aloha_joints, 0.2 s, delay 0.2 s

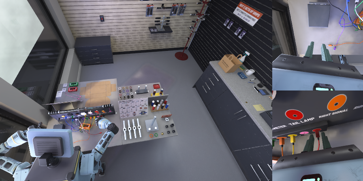R joints 107 41 -123 97 -145 44 -90, 599 -252 65, 63 1 -78, 1 -100 -1, 26. L joints 132 67 -112 122 -86 81 -138, 413 317 246, 8 -2 -100, -19 -98 0, 26. Torso joints 466. Base. Camera -70 -601 1642, 56 -11 -82, -15 -99 3
[2.310, 1.169, -1.962, 2.133, -1.494, 1.421, -2.405, 0.23, 1.869, 0.722, -2.150, 1.690, -2.531, 0.764, -1.566, 0.23, 0.466, 0.000, 0.000, 0.000]

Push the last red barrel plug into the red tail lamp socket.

[2.314, 1.170, -1.959, 2.132, -1.492, 1.424, -2.406, 0.23, 1.926, 0.710, -2.084, 2.014, -2.465, 1.314, -1.150, 0.23, 0.465, 0.000, 0.000, 0.000]
